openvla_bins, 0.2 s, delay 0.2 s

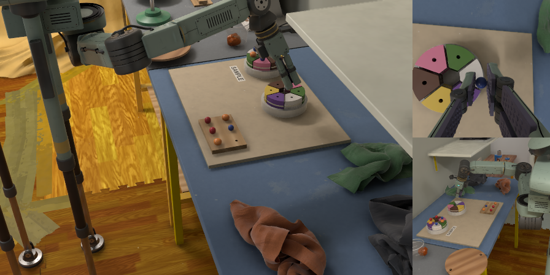R 235 -162 1550, 45 78 44, 23 37 -90, 15. Base. Camera 911, -3 -81 -59

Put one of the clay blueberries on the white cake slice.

128 128 128 128 128 128 1 128 128 128
